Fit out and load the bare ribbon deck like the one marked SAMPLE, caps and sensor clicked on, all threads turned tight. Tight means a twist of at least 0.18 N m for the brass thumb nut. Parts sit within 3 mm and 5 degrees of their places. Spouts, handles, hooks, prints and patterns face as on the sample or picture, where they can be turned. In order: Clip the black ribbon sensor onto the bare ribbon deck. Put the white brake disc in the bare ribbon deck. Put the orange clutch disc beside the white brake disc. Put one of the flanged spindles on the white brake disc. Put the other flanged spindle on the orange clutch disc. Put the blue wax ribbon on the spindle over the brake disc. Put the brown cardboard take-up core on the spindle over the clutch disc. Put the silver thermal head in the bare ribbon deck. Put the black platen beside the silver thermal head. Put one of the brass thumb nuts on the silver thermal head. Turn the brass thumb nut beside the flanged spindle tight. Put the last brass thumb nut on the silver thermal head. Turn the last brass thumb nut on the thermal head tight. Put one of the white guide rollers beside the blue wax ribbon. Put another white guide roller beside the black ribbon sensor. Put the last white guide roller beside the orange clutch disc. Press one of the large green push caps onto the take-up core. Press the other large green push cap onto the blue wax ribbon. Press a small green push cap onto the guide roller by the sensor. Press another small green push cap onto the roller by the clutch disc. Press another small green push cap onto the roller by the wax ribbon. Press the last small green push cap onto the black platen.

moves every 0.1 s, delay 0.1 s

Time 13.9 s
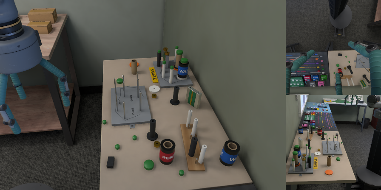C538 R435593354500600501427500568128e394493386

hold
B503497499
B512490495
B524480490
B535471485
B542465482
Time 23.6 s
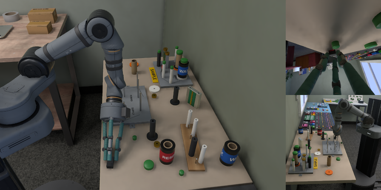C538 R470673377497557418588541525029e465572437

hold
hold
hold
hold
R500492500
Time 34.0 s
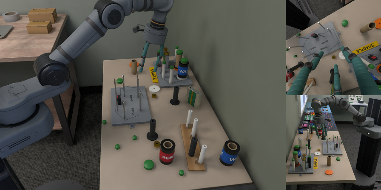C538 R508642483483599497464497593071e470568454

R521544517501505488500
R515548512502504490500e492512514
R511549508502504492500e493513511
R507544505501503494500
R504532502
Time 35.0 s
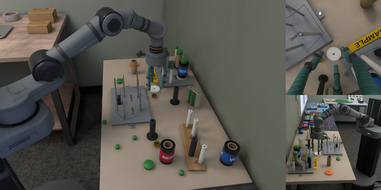C538 R516671489500600500472500596071e468577461

hold
R500505501
R500510501500501499492
R500512501
R500510501
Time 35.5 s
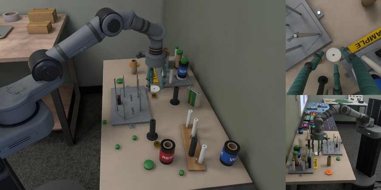C538 R516674489500600500473500596064e468578462

R500506500501500500500
hold
hold
R500500501500500500486
hold
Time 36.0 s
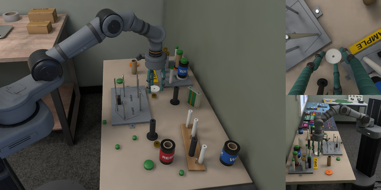C538 R516676489500600501473500596063e469579462

hold
hold
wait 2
R500501500500500500493
R500501500500500500504
hold
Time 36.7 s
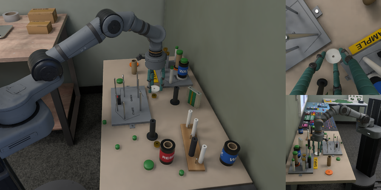C538 R516676489500600501473500596055e469579462

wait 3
R500493500
R500484499
R500470498
R499459496
R497454491
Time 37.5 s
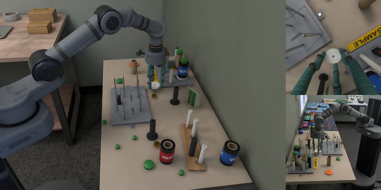C538 R516664488501600501473499596055e467573460

R494454485
R490458476499500501500
R488464468
R486472462
R483479458
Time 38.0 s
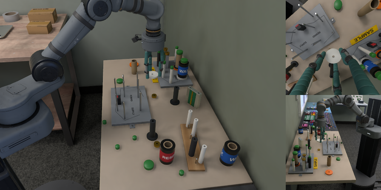C538 R510643475501600501473499596055e458556450

R482485455
R482488454
R482490454
R482492455
R485498463
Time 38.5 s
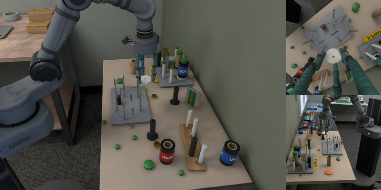C538 R500637451501600501473499596055e446544437

R490506473
R495513486
R499515495499500501500
R500511499
R500506500
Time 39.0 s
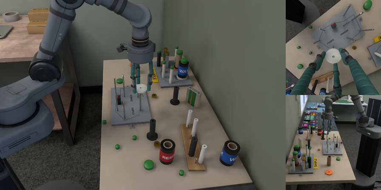C538 R498642444499600500473500596055e446544434

hold
hold
R500500500
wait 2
R500501500
R499504500
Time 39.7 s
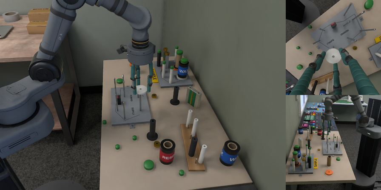C538 R498643444500600500473500596055e446544434

R499505501501500500500
R499506501
R500505500
R500505500
R500504500
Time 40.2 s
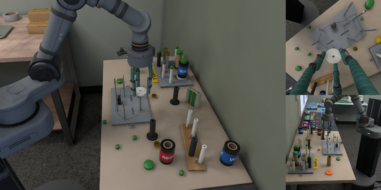C538 R497645444500600501473499596055e447544434

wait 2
R500500500
hold
R500503500
R500509500
R500518500
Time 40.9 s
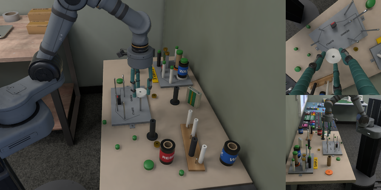C538 R497648444500600501473499596055e448545434

R500528500
R500534500500500499500
R500537500e513515506
R500534500e513516506
R500530500
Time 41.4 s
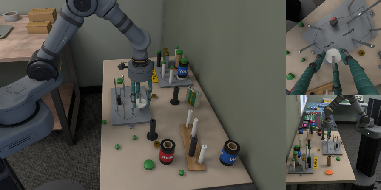C538 R497665444500600501473499596055e455552437

R500522500
R500514500
R500507500500500500510
hold
hold
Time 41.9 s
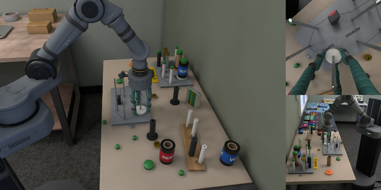C538 R497672444500600501473500596062e458555438

hold
hold
hold
R500492500
R500482500
R500467500
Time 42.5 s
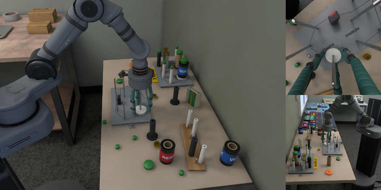C538 R497669444500600501473500596065e456553437

R500456500
R500450500
R499450502500499500500
R499459510500496499500
R498472521501493499517
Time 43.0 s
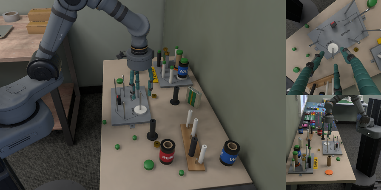C538 R497645446502600501470500595065e445544435

R496486536502490498500
R495496547502489497500
R494500553502489497500
R494500555502489497500
R495500554502489496500
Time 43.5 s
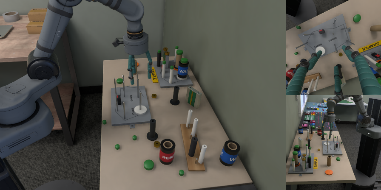C538 R495641470506600505452499588082e441545445

R494500554502489496500
R494500554502489496500
R494500554502489496500
R495500553502488495500
R494499553502488495500
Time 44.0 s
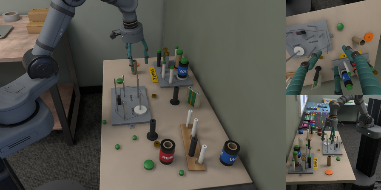C538 R492641498512599508435501576082e439549458

R494499554502489495500
R494500554502489495500
R495500553502489495500
R495500553501489495500
R495501553501489495500
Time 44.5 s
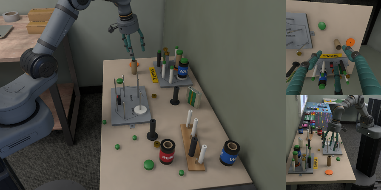C538 R489641527518598513421506561082e439559473

R495505553501489495500
R498513550501489495500
R502523546501489495500
R505533536501489495500
R507539526501491495500
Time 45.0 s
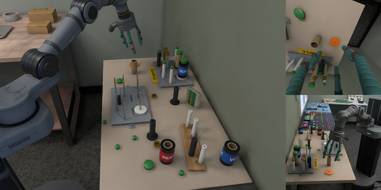C538 R488650551523596517411514544082e441580489

R506542514
R504541506501498499500
R503533501
R502523500
R501511500
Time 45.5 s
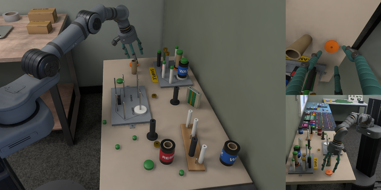C538 R490669555525595518410516540082e442590492

hold
R501500500
hold
hold
R502504499501500500500
R503508499501501500492
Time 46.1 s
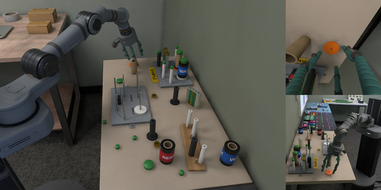C538 R490670555525595519410516540082e442590492

R502510500
R500508501
R500505500
hold
hold
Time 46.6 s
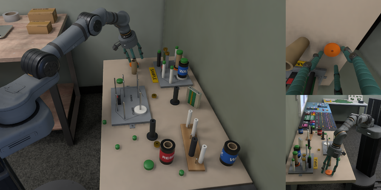C538 R491674555525595519410515541074e442591492

R500500501500500501487
hold
hold
hold
hold
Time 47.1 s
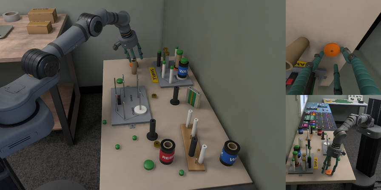C538 R490674555524595519410515541067e443592492

R500500500500500500493
R500500500500500500504
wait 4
R500493499
R499483498500501500500
R497468494500504500500
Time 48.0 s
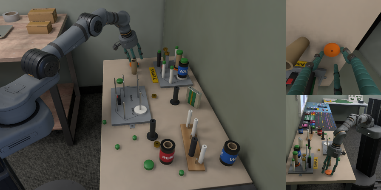C538 R491672555524595519410515541067e443589491

R495457490499507501500
R494452485499510502500e490473492
R495453480499512502500
R497457472499513501500
R499461464498514501500
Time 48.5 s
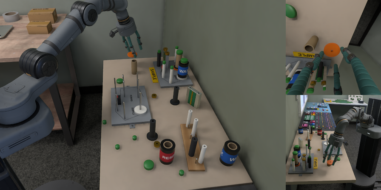C538 R488649548525596515417513555067e438573486

R502470456498516502500
R504478452499516502500
R507487448499516501500
R507492447498516501500
R508496446498516501500
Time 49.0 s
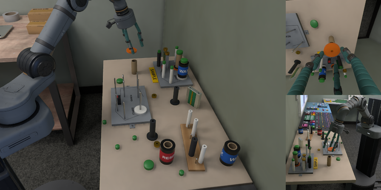C538 R490636523527596507436512576067e433556472

R508497447498515500500
R508497446499515500500
R508497447499515500500
R509497447499515499500
R509497447498515499500
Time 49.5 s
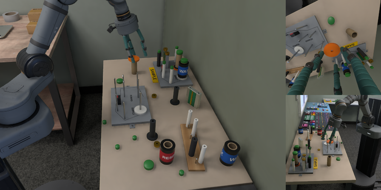C538 R494635495527596499459513590067e430547459

R508497447499516499500
R508498448499515499500
R507502456499513499500
R506508467499511499500
R503514482499508499500
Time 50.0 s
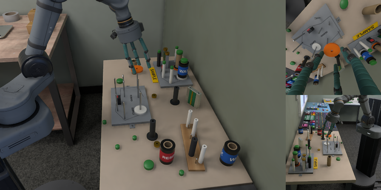C538 R498634469528596491484514598067e429543449

R501516494499504499500
R500512500
R500506501
R500502500
hold
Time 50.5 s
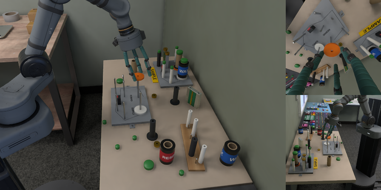C538 R498640466529595488489515598067e431544450

hold
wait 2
R500501500
R500503500
R499504500
R499504500500500501500
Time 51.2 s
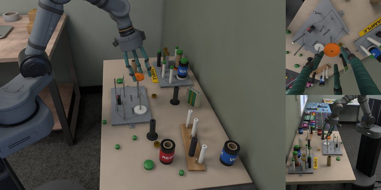C538 R498641466529595488489515598067e431545451

R500504500
R500505500
R500505500
R500504500
R500503500
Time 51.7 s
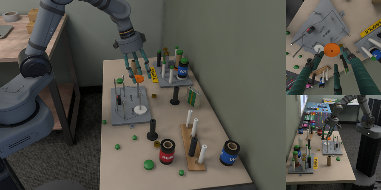C538 R498643466528595488489515598067e432545451

hold
hold
hold
R500506500e499504502
R500513500
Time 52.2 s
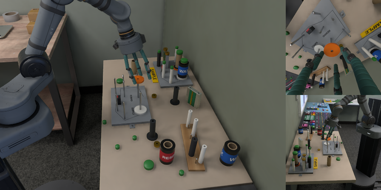C538 R498645466528595489489515598067e432546451

R500523500
R500532500
R500537501501500500500
R499536501
R499532501
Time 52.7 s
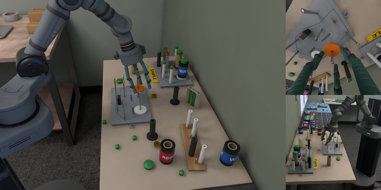C538 R498661466528595489489514598067e438553455

R500527501
R500519501
R500511501501500499510
hold
R500501500500500500500
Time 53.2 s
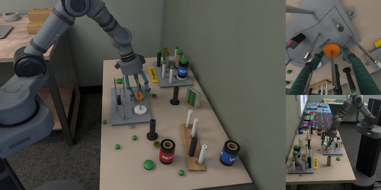C538 R498670467529595489490514598074e441557457

hold
hold
hold
hold
R500491500
R500480500
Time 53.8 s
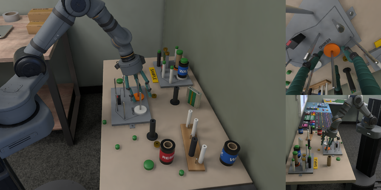C538 R498670466528595489490515598077e441557457

R499465500
R500454499
R500448499
R501450497500500501500
R503464487500500503500
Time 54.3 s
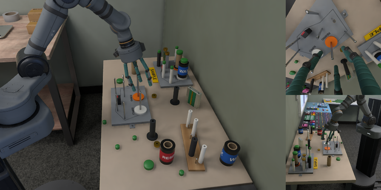C538 R498648466529595489489514598077e432546451

R505480474501501505460
R509492459502501506500
R511498449503500507500
R511500445503500507500
R511500445502500508500
